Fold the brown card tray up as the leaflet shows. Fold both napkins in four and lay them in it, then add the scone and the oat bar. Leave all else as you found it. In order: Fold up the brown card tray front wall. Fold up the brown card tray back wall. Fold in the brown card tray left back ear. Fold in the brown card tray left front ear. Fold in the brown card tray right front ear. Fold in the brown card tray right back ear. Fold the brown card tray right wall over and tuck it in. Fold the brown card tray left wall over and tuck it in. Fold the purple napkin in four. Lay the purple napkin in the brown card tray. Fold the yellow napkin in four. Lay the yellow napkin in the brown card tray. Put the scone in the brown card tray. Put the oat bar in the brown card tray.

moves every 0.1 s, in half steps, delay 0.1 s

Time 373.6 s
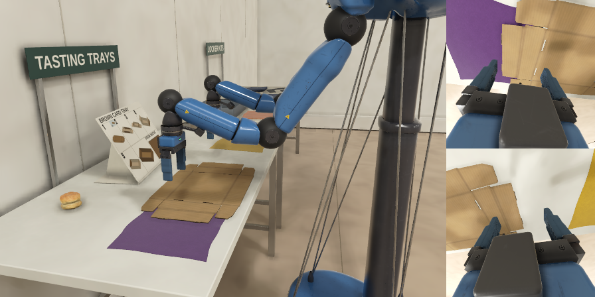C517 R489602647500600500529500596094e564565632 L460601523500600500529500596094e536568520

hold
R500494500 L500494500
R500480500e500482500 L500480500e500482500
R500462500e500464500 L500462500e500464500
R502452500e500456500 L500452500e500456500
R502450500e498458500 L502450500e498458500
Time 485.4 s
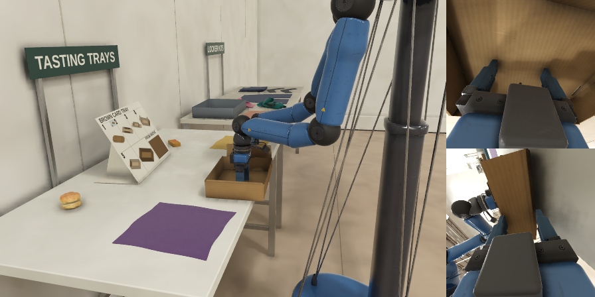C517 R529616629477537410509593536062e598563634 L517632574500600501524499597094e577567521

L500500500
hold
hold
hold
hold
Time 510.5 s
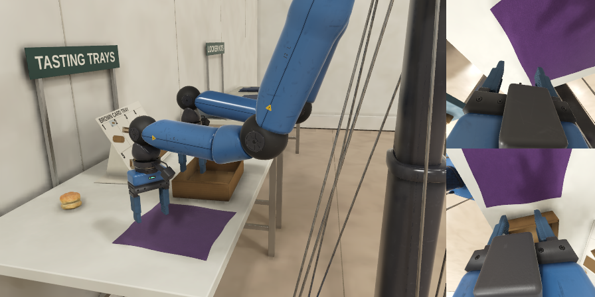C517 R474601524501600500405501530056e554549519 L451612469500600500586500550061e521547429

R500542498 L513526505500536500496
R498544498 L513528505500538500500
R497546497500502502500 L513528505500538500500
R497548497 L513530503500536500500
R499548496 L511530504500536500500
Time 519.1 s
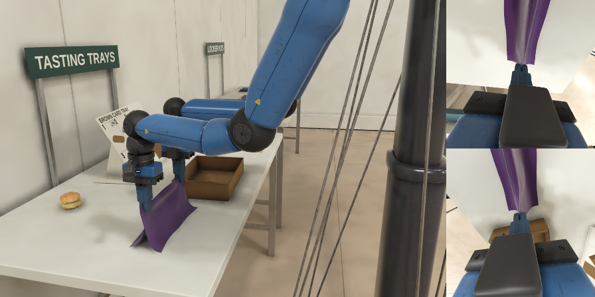C517 R462606527500600500405500532002e541544520 L445606475500600499595500468002e513543434

R477470509 L477468507
R481476506 L481476506
R487482505 L487484505
R493488504 L492490502
R496494501 L496494501
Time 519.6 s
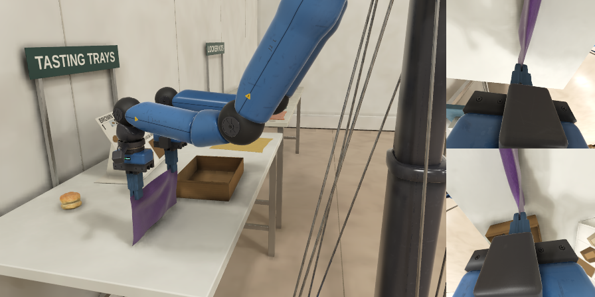C517 R457600528500600500405500532002e537542521 L440600477500600499595500468002e509540437

hold
hold
hold
hold
hold
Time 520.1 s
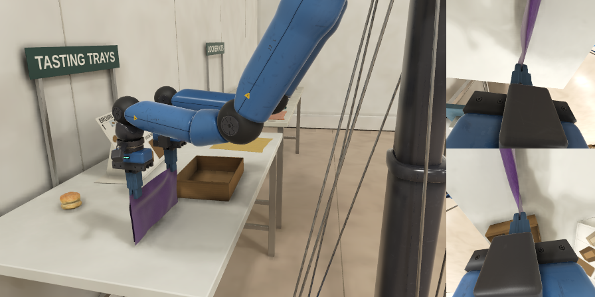C517 R457600528500600500405500532002e536541521 L440599477500600499595500468002e509540437

hold
hold
hold
hold
R504504499 L504504499
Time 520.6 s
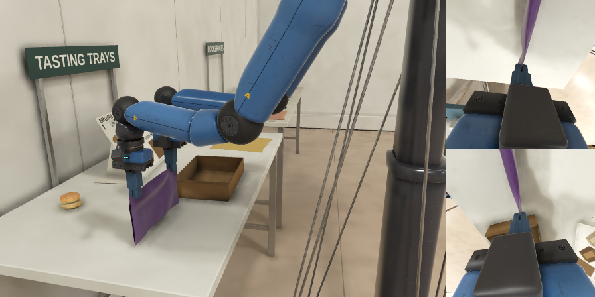C517 R457600528500600500405500532002e536541521 L440599477500600499595500468002e509540437

R510510498 L509510496
R517514494500500502500 L517514494502502502500
R525516490501500506500 L525518492503502503500
R532522489502500510500 L532522489502500508500
R538526487505500511500 L538526486503500514500
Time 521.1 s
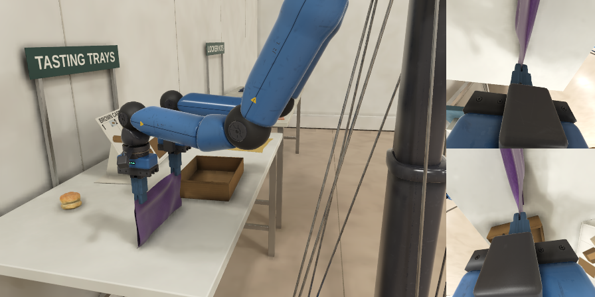C517 R462604527496600501405496532002e544545520 L445604475497600501595503468002e516544433

R542530485505500513500 L542530485505500515500
R544532484506500517500 L544532486506500517500
R546534486506500517500 L546534486506500517500
R546536484506500517500 L546536484506500517500
R546540484506500519500 L546540484506500519500
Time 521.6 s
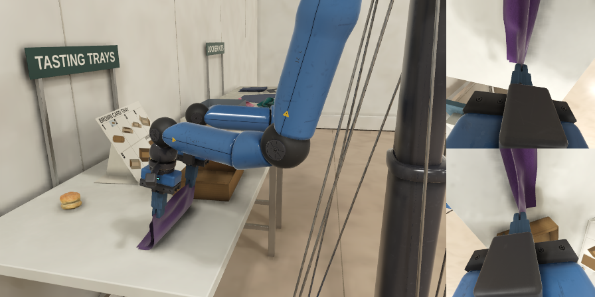C517 R474613522482598506407481532002e565551517 L457613471481598506593520468002e534551423

R548540483507500521500 L548540483509500521500
R546538486507500523500 L546538484509500523500
R544538486507500523500 L544538484507500523500
R538534487506500519500 L538534487506500519500
R534532488506498517500 L534532488506500517500
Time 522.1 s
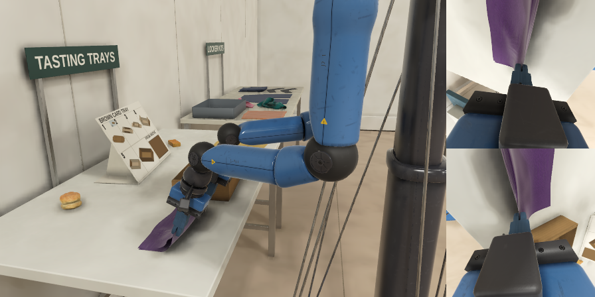C517 R486624518463592512413461530002e586553517 L469624467462592512587540470002e552553411

R528530490505500515500 L528530490505500515500
R525526490505500513500 L523526493505500513500
R519520494504500509500 L517520494504500509500
R511516495501500506500 L513516495503500505500
R506508499 L508508498
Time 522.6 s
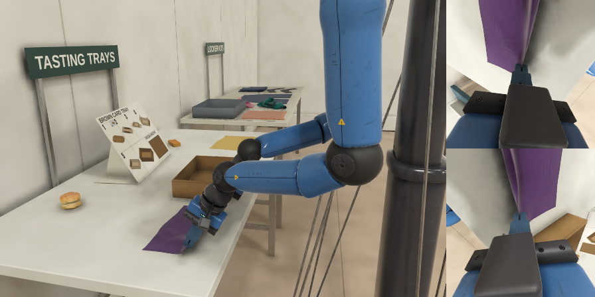C517 R492630516453587516418450528002e594552519 L475630465453587516582550472002e558552405

hold
R500500500
hold
R500500500500500500516 L500500498500500500516
R500498500 L500498498
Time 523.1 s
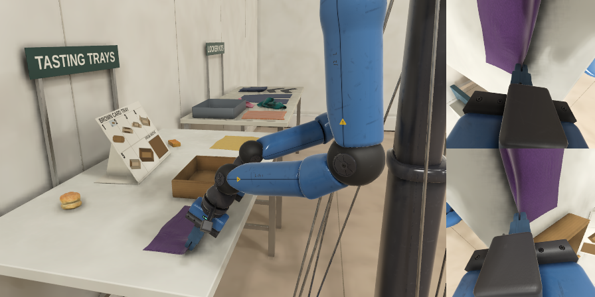C517 R492631516453587516418451528002e594552519 L475631464453587516582550472002e559552405

R500494500500500502520 L502494500500500500520
R506484499 L506484499
R512476497500502500500 L510478498498502500500
R509478496494512501500 L510476498496514499500
R507482496488522503500 L508476498491526496500
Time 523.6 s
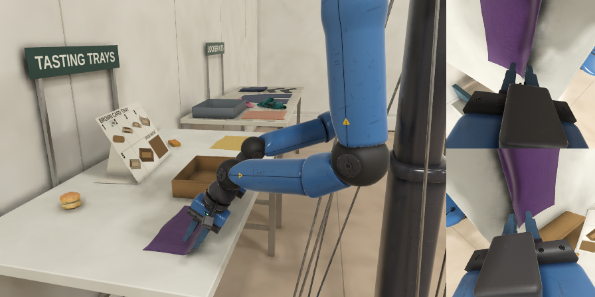C517 R494627516453587516420450532022e597551520 L477626464454587517581549468022e561551403

R506482499486528503500 L502476502489530494500
R504480499484528503500 L497476507489530494500
R503480495484528503500 L487480513490532494500
R500482490485528505505 L477486517490532494505
R494486483487528505500 L472492521489530494500
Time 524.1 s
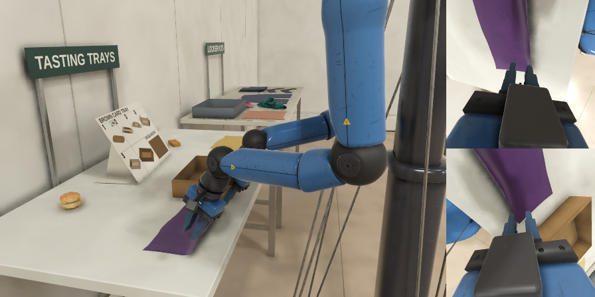C517 R495621514454587516434454559022e598551520 L475621466464591520570540441022e558552406

R489492478486528503509 L470496521489530494509
R482498475484528503500 L466498522490532494500
R482502473484528503508 L464498524491532496504
R482502473484528503500 L465500526489530496500
R482500473485526505504 L467500528489530494503
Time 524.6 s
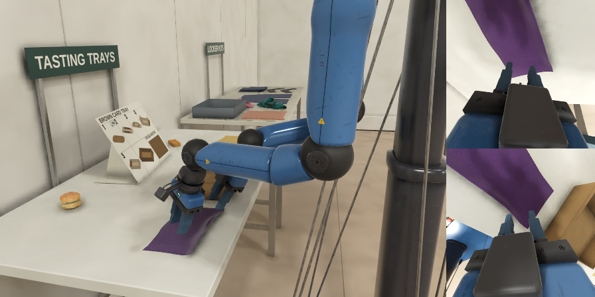C517 R491621507455588516455462581034e592552520 L466620473475595520550530419035e545553416

R484502475484526503500 L470500529489530494500
R484500473484528503504 L472500533489530494504
R484502473486528503500 L478500538490530494500
R483500471486528503504 L482500541490532494504
R483500471484528503500 L491502541489532496500
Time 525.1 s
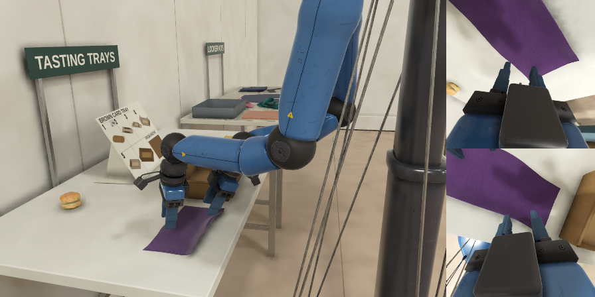C517 R486621500456588516480473594046e585553519 L459621483486598516525519405046e531550427

R486500472485526505503 L499502541489530496504
R486502474485526505500 L505502540490530494500
R486502474484528503504 L507500539490530494503
R487504478484528503500 L506504536489530494500
R485506481484528503503 L505508534489532494503
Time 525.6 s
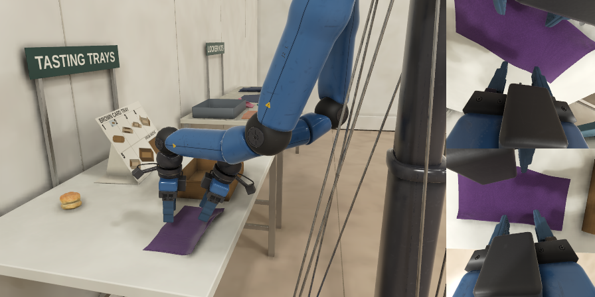C517 R482622493456589515507487599053e579553516 L459622494494599508496508400053e521545437

R487510488484528503500 L506512525490532494500
R489514494487526505500 L504518518491530496500
R492516500488522503500 L502520508491524496500
R492512502490518502500 L502520502493520497500
L502512498498512498500
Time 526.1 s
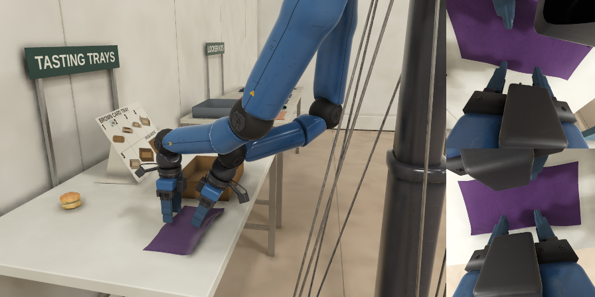C517 R479625492457589514530499596056e575553515 L460627498499600500471500404056e515540446

R500500500498502500500
R502500500
L502500500
hold
hold
R498514500 L502512500
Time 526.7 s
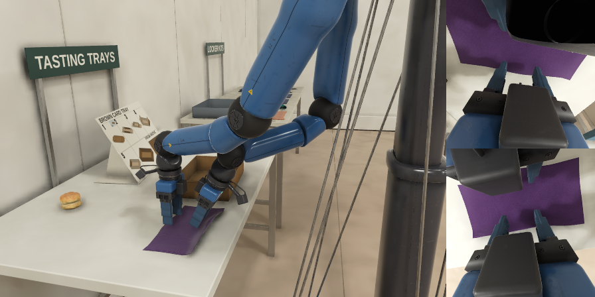C517 R479626492457589514531500595056e575553515 L460627497500600500469500405056e514540446

R496526499 L504524499
R496526499 L502524500
R500520500 L500516500
R500512500 L500510500
R500506500 L500508500
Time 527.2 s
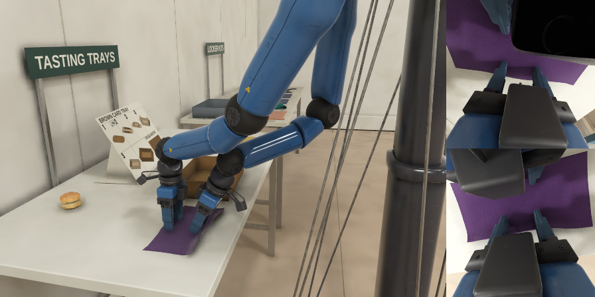C517 R478631491457589514531500595056e573552514 L461632497500600500469500405056e513538448

L500504500
hold
hold
hold
R502506502500500500490 L500502500500500498490
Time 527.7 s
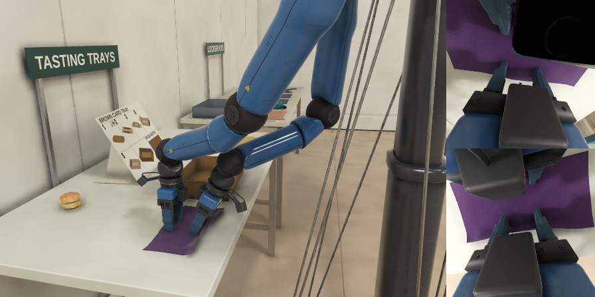C517 R478631491457589514530500595056e573552514 L461633497499600500469500405056e512538448

R502506502500500500490 L500502500500500498490
R500504500500500498490 L500502498500500500490
hold
R500504502500500500500
hold
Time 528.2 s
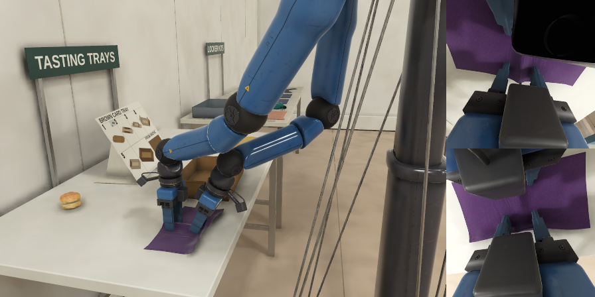C517 R478631491457589514530500595046e573552514 L461633497500600500469500405046e512538448

hold
R500504502500500500490 L502502500500500500490
R500504502500500500490 L502502500500500500490
R502504500500500498503 L500502500500500498490
hold
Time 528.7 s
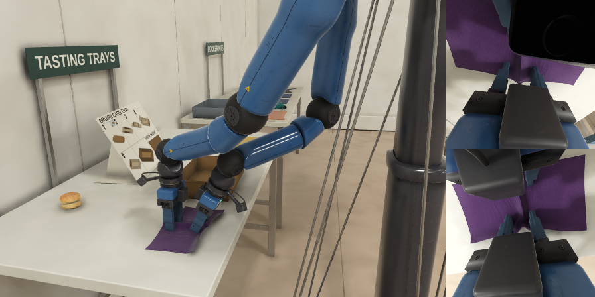C517 R478631491456589514530500595036e573552514 L461633497499600500469500405046e512538448

R500504502 L500502500500500500495
R500504502500500500500 L502502500500500500504
hold
hold
R500504502500500500490 L500502500500500500490
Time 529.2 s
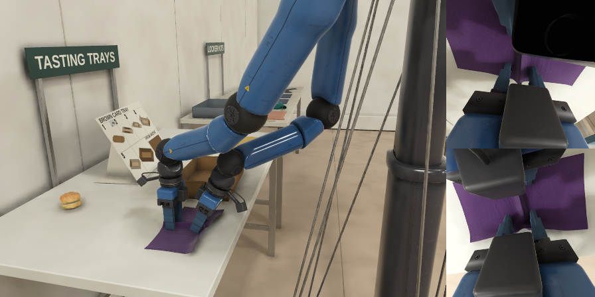C517 R478631491456589514530500595039e573552514 L461633497500600500469500405040e512538448

R500504502500500500490 L500502498500500500490
R500504502500500500490 L500502498500500500490
hold
hold
hold
R500504500500500498490 L502502500498500498490
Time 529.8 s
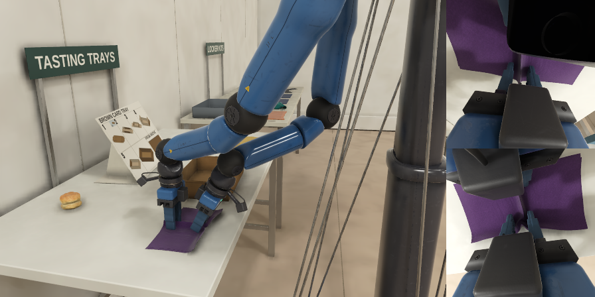C517 R478631491456589514530500595030e573552514 L461633497499600500469500405030e512538448

R500504500500500498490 L502502500498500498490
R500504502500500500504 L500502500500500500490
hold
L500502500500500500497
L500502500500500500503
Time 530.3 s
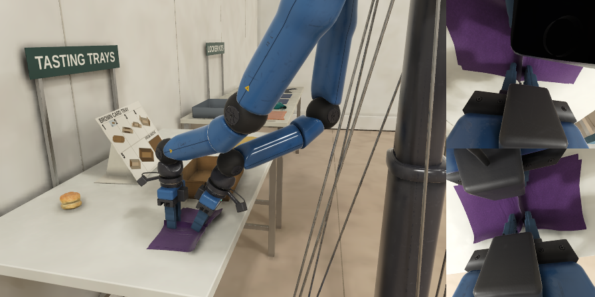C517 R478631491456589513530501595024e573552514 L461633497500600500469500405021e512538448

hold
R502504500500500498490 L500502500500500500493
R502504500500500498490 L500502498500500500490
R500504502500500500490 L500502498500500498490
hold
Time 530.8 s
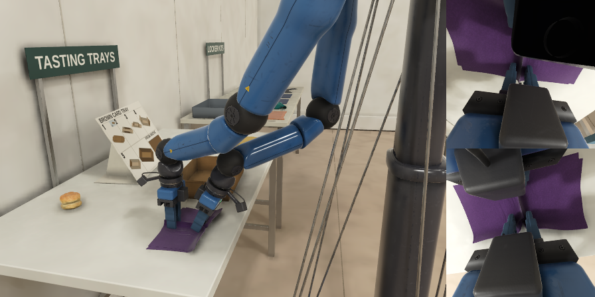C517 R478631491456589513530501595017e573552514 L461633497500600500469500405013e512538448

L500502500500500500503
hold
R502504500502500500493 L500502500500500500492
R502504500502500500493
R500504502500500498493
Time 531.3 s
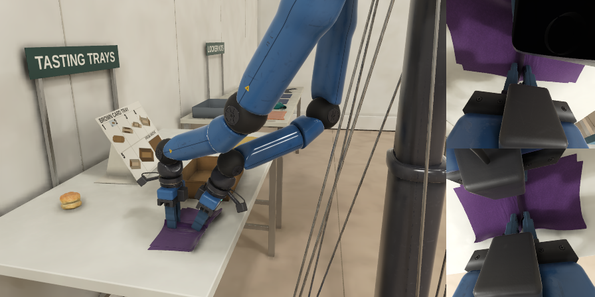C517 R478631491456589514530500595014e573552514 L461633497500600500469500405016e512538448

hold
hold
L500502500500500500503
L500502500500500500495
hold
hold
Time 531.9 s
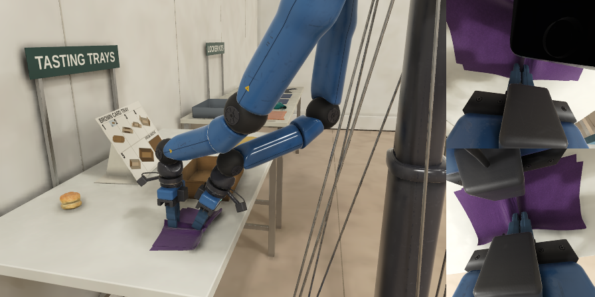C517 R478631491457589514531500595006e573552514 L461633497500600500469500405008e512538448

hold
hold
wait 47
R502500502 L500496500
R502492502 L500490500
R498480502500494500500 L498480498500494500500
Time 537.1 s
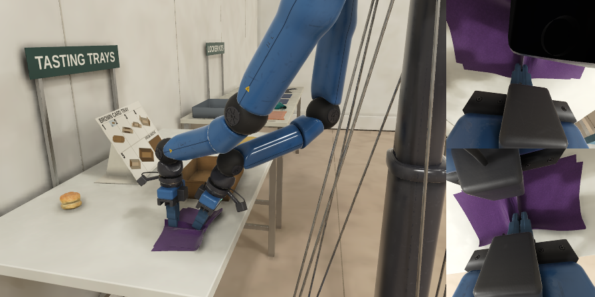C517 R478630492457589514531500595005e573552514 L461632497500600500469500405002e513538447

R497470505500488500495 L495470497500488500500
R498464509500484500500 L494464499500484500500
R496462511500484500500 L492462500500484500500
R494462511500484500500 L492462502500484500500
R494466511500486500500 L493466504500486500500
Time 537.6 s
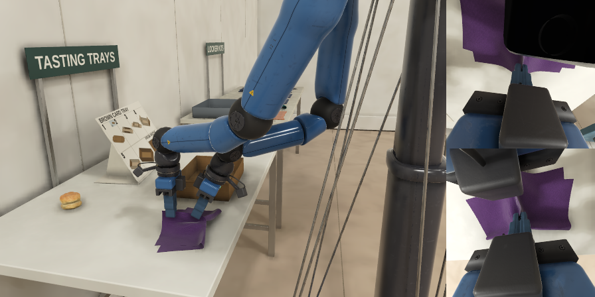C517 R477621494455589507517500599002e577553516 L459622497500600500483500401002e515540445

R494474510500490500500 L493474504498490500500
R495482505 L494482501498494500500
R497492503500498500500
hold
L500498500
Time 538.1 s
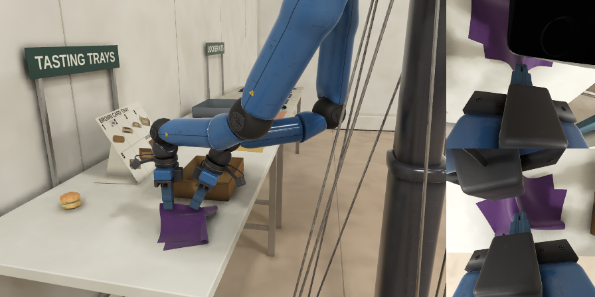C517 R476617496455589505512501599002e578553516 L458618497500600499488499401002e515540445

hold
L500500500
hold
R503506497500502500500 L502506500500502500500
R505516495500506500500 L504516499500506500500
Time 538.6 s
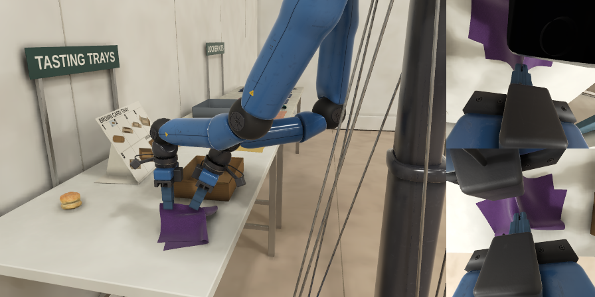C517 R477617495455589505512500599002e578553516 L458619498500600499487499401002e515540445

R507524492500510500500 L508524498502510500500
R506528490500512500500 L510528500502512500500
R506530490500514500500 L510530500500512500500
R508530490500514500500 L508530500500512500500
R508528490500512500500 L508530498500514500500
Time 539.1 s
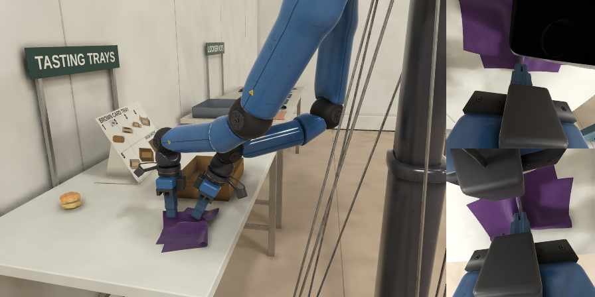C517 R478625493456589511524500597002e576553515 L460626497500600500476500403002e514540446

R505526493500512500500 L506526499500512500500
R503522495500508500500 L504522501500508500500
R502518498500504500500 L502518502
R500512500 L502514498500502500500
hold
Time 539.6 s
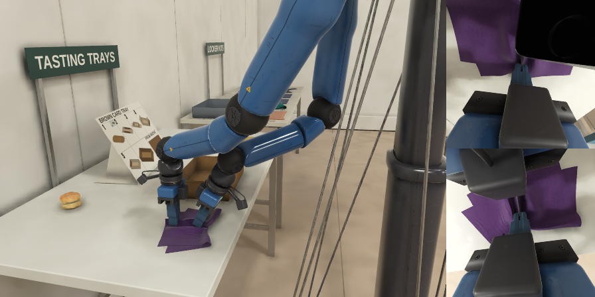C517 R479630492456589514530500595002e574552514 L461632497500600500470500405002e513538448

L500502500
hold
R502510502500502500522 L500502500500500500522
R502504502 L498498500
R502498502500500498528 L498496500500500500528
R502486500 L500488500
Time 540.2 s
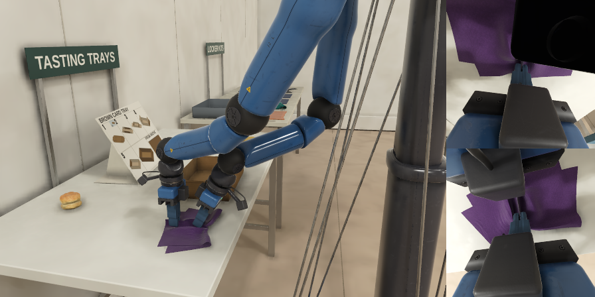C517 R479629492456589514531500595002e574553514 L461632497500600500470500405014e513539447

R506474499500498500530 L500476500500500500511
R510472498502490498500 L500474500500490500500
R508476500503476493504 L502480498500476500500
R507478503504468491500 L502484498500468500500
R508478507506466490500 L498482498500466500503
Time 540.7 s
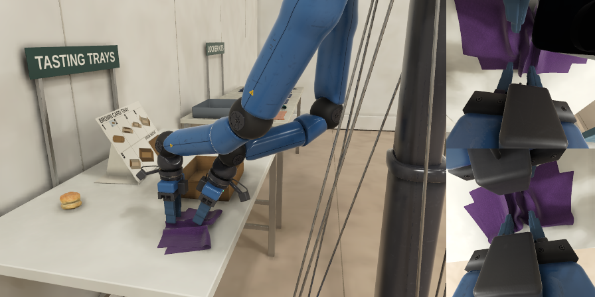C517 R481623492458590510519498598034e577553516 L461626497500600500481500402032e516541445

R505478513506466490500 L497480497500466500500
R502480520506468490504 L498480492500466500500
R502486526506468490500 L497482486500466498500
R503492532506468489500 L494484481500466498504
R500496535506466489500 L491488477500466500500
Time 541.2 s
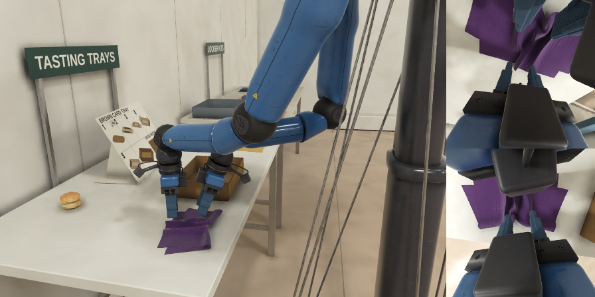C517 R482619497465594503486492599038e579553516 L460621495500600500514500401039e517542442

R496498538504466491504 L492492475500466500500
R496500538504468491500 L492496473500466500500
R494500538506468490500 L490496472500468500504
R490500537506466490500 L490498472498468500500
R485502536506466490500 L492500473498466500500
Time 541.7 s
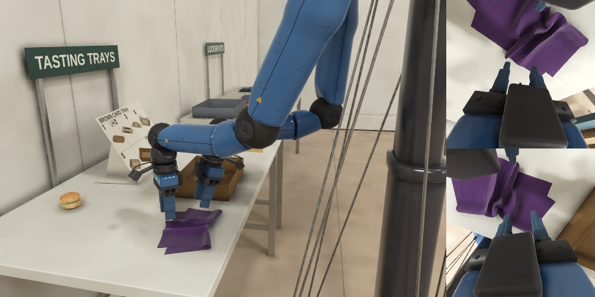C517 R481618507474597497455491589042e574552516 L458619488500600500545500411043e518544438

R481502535506468490500 L490498474500466500500
R478502531506468489500 L490498472500466500500
R475500528506468489500 L492500471500466500500
R475500524506468490500 L492502475500468500500
R477502524506466490500 L493500477500468500500
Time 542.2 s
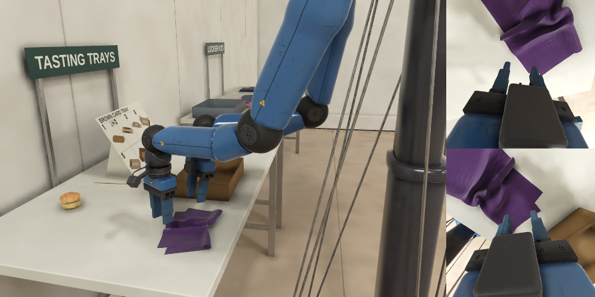C517 R475619516485599495429493570042e561551517 L455619480500600500571500430043e519545434

R476502522506466490500 L493498477500466500500
R478500519506468490500 L493500479500466500500
R479500517506468490500 L493500479500466500500
R483500514506468490500 L494500483500466500500
R485500514506468490500 L495500485500468500500
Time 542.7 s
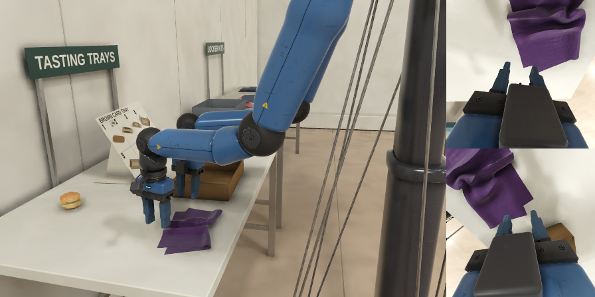C517 R468619521496600498410497543042e549547518 L453619474500600500590500457043e520546432

R490500510505476493500 L498500490498478500500
L501500496498490500500
hold
L500498500
hold
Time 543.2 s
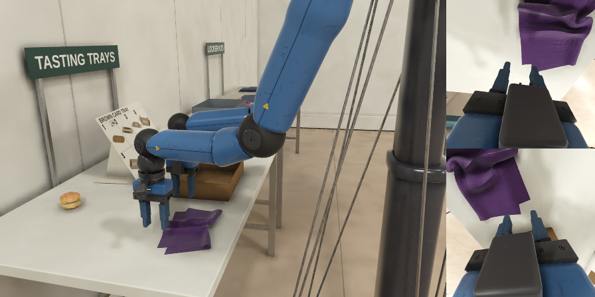C517 R467620523500600500405500530042e545546519 L453619472500600499595500470043e520546431

hold
hold
L500500498
hold
hold
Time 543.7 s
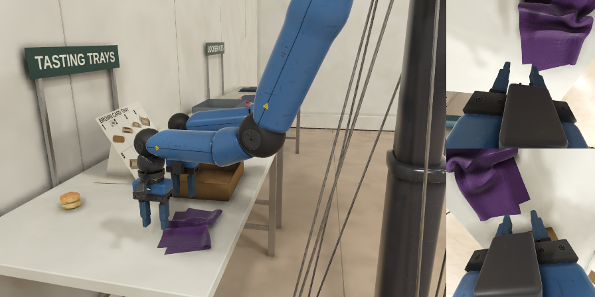C517 R467620523500600500405500531042e545546519 L452619472500600499595500470043e520546431

R498506492500494500505 L508506500500494500504
R494514483500486498508 L516516499500486498507
R490520475500484498500 L520522498500484498500
R490524474500484498500 L520526500502484498500
R493528477500484498500 L518530500502484498500
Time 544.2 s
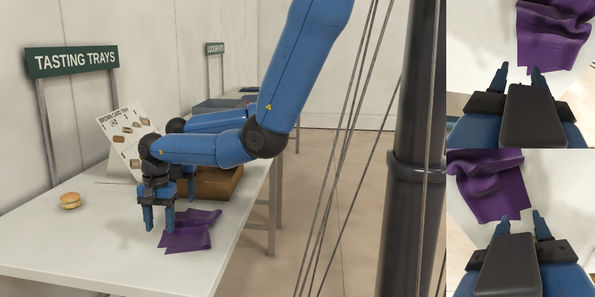C517 R465624518502600500402502520050e541544517 L456624472501600500598499481050e521547431

R492530483500484498500 L514530499500484498500
R496530491500484498500 L510528500500484498500
R499526496498484500500 L504524501500486498500
R500520500 L500518500500492500500
R500514502500498500500 L500514500
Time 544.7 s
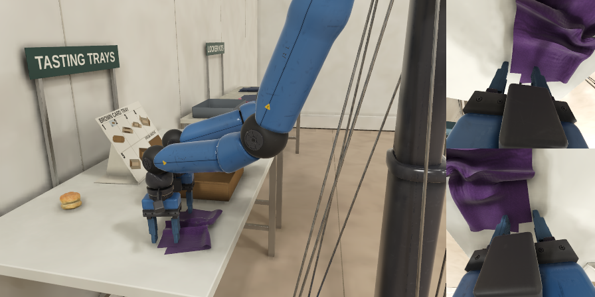C517 R464632516503600499400503506050e536541517 L458631472503600500600497493050e521546431

R500510500 L500510500
R502508500 L500508500
hold
R502504500
hold
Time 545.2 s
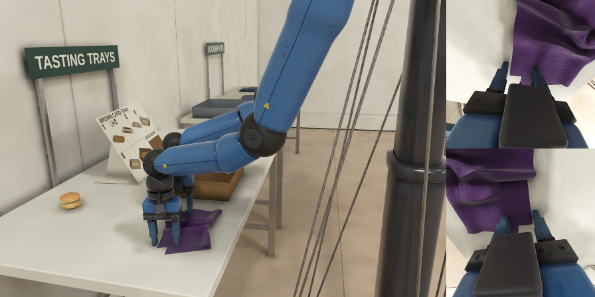C517 R464633516503600500400503506050e535541516 L458633472503600500600497493050e520546432

hold
R500504500500500500495 L500504498500498500495
hold
hold
L500502500
hold
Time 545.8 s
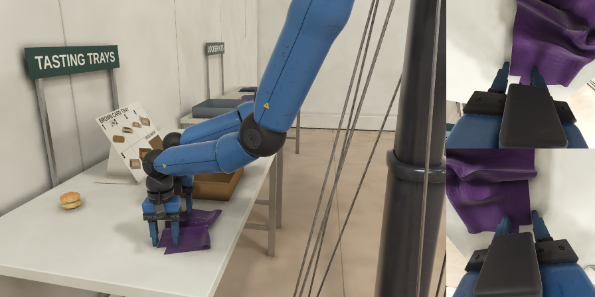C517 R464633516503600500400503506045e534540516 L459633472503600500600497494045e520546432

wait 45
R500504500500500500492 L500504500500502500492
hold
R500504500500500500490 L500502500500500500490
hold
R500504500500500500490 L498504498500500500492
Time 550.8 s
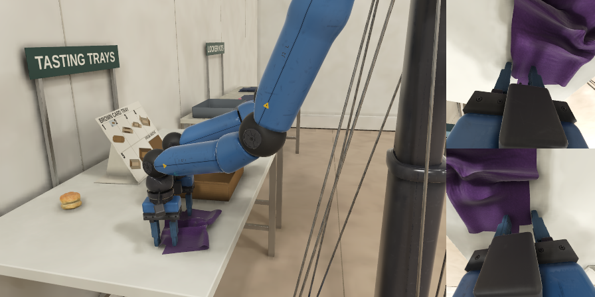C517 R464633516503600500400503506036e534540516 L459633472503600500600497494036e520546432

R500504500500500500492
R500504500500500498490 L500504500500500498496
L500504500
R498504500500500500496 L498504498500500498495
hold
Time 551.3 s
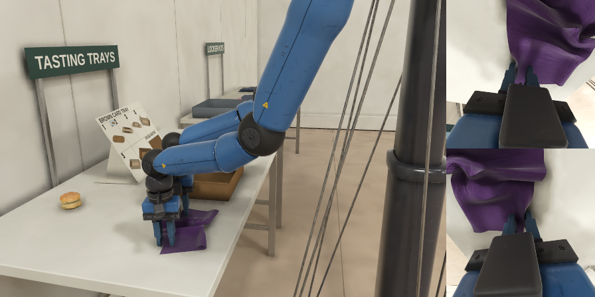C517 R464633516504600500400504506019e534540516 L459633472504600500600496494019e519546432

R500504500500500498494 L500504500500500500494
L500504500500500498500
R500504500500500498496 L500504500500500498496
L500504500500500498500
hold
